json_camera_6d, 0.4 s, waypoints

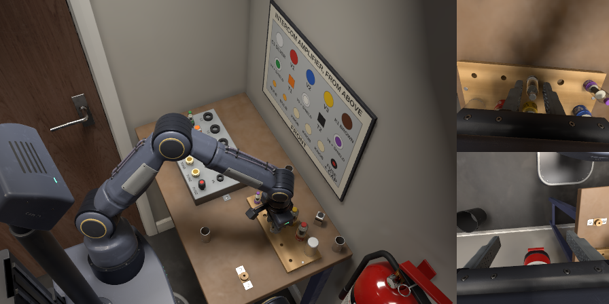R 89 433 928, 0 60 80, -41 -73 55, 110. L 139 220 1300, 0 60 80, -41 -73 55, 33. Camera 1224, 0 -60 -80
{"right": {"position": [0.089, 0.433, 0.928], "rotation": [-0.910, 0.334, -0.244, -0.414, -0.729, 0.545], "gripper": 0.110}, "left": {"position": [0.139, 0.220, 1.300], "rotation": [-0.911, 0.332, -0.244, -0.412, -0.730, 0.546], "gripper": 0.033}}

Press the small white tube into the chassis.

{"right": {"position": [0.089, 0.432, 0.929], "rotation": [-0.911, 0.334, -0.244, -0.413, -0.729, 0.546], "gripper": 0.110}, "left": {"position": [0.138, 0.223, 1.304], "rotation": [-0.911, 0.333, -0.242, -0.412, -0.727, 0.549], "gripper": 0.000}}
